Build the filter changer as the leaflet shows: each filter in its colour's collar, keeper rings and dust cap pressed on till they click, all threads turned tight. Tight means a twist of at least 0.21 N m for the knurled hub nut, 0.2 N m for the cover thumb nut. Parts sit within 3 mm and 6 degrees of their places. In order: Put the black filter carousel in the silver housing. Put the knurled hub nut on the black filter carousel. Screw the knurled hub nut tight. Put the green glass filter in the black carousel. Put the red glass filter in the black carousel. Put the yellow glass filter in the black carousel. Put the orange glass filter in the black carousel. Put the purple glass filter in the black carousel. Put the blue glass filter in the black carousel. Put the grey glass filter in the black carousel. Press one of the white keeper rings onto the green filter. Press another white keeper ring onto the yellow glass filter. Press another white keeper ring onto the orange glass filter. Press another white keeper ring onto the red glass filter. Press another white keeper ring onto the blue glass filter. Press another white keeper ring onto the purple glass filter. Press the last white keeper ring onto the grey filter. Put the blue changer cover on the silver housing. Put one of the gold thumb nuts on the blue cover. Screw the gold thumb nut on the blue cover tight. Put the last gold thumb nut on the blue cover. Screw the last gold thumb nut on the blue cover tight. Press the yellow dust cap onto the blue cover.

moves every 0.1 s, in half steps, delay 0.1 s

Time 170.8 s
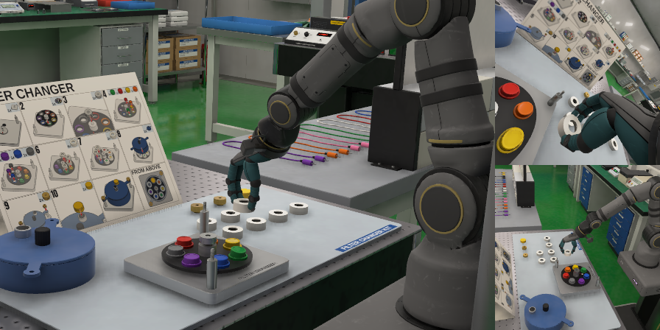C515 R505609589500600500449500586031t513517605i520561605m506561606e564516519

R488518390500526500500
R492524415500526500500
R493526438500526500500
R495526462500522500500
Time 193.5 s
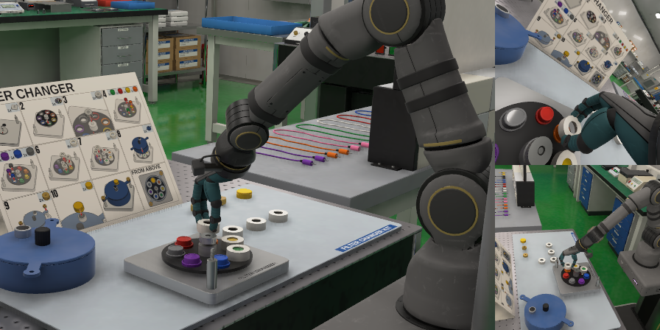C515 R490615583500600499456501590031t513516604i520560605m506561605e553519524

hold
R500502502
R502504502
R502510502
R502516502
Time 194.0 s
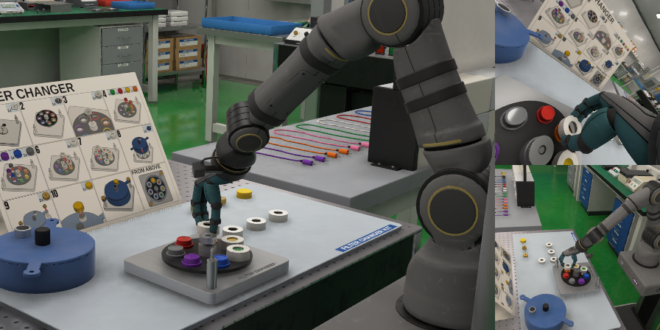C515 R490616583500600499456501590031t513516604i520560605m506561605e553520524

R500518502
R500518502
R500514500
R502510500
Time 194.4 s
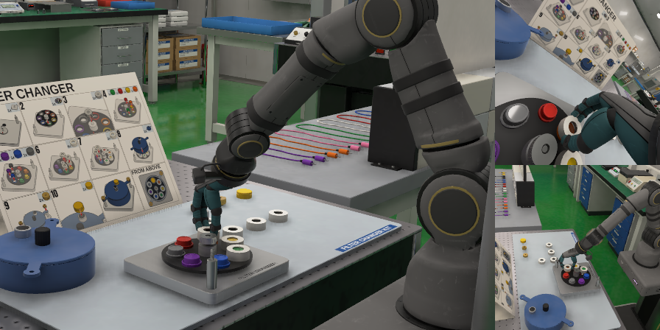C515 R490619583500600499456501590031t513516604i520560605m506561605e551521524

R502506500
hold
hold
R500506502t501515497i499493499m499493499
